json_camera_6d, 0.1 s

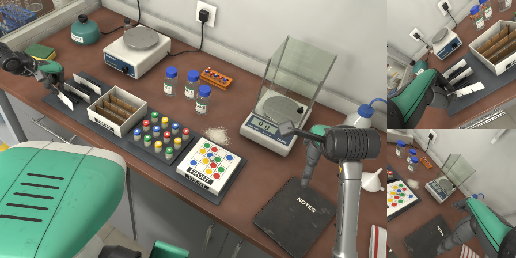R 257 72 741, -7 65 76, 30 -71 64, 96, tips 15 -12 123, 21 106 124, 4 106 125, -13 107 122, -28 104 102. L -440 -125 1068, -7 63 77, -54 63 -56, 0, tips 15 -39 124, 17 -51 125, 7 -43 69, -10 -40 61, -21 -40 55. Base. Camera 1724, 8 -65 -76
{"right": {"position": [0.257, 0.072, 0.741], "rotation": [-0.951, -0.275, 0.144, 0.301, -0.708, 0.638], "gripper": 0.096, "thumb": [0.015, -0.012, 0.123], "index": [0.021, 0.106, 0.124], "middle": [0.004, 0.106, 0.125], "ring": [-0.013, 0.107, 0.122], "little": [-0.028, 0.104, 0.102]}, "left": {"position": [-0.440, -0.125, 1.068], "rotation": [0.841, 0.451, -0.298, -0.537, 0.630, -0.562], "gripper": 0.000, "thumb": [0.015, -0.039, 0.124], "index": [0.017, -0.051, 0.125], "middle": [0.007, -0.043, 0.069], "ring": [-0.010, -0.040, 0.061], "little": [-0.021, -0.040, 0.055]}, "base": [0.000, 0.000, 0.000]}

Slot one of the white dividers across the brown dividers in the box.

{"right": {"position": [0.257, 0.072, 0.741], "rotation": [-0.951, -0.275, 0.144, 0.301, -0.708, 0.639], "gripper": 0.096, "thumb": [0.015, -0.012, 0.123], "index": [0.021, 0.106, 0.124], "middle": [0.004, 0.106, 0.125], "ring": [-0.013, 0.107, 0.122], "little": [-0.028, 0.104, 0.102]}, "left": {"position": [-0.429, -0.146, 1.042], "rotation": [0.770, 0.517, -0.373, -0.635, 0.568, -0.524], "gripper": 0.000, "thumb": [0.016, -0.046, 0.122], "index": [0.018, -0.045, 0.123], "middle": [0.007, -0.043, 0.066], "ring": [-0.010, -0.041, 0.058], "little": [-0.020, -0.041, 0.053]}, "base": [0.000, 0.000, 0.000]}
